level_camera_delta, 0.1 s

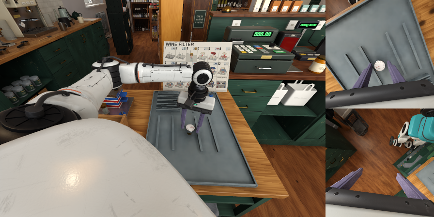R 482 86 -254, 0 100 0, -59 0 81, 128. L 122 458 395, 0 100 0, -93 0 36, 56. Base. Head 54 41. Camera 505, 0 66 75, 100 0 0

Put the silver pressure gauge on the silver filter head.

R500500500 L500504500500500500491 B500500500
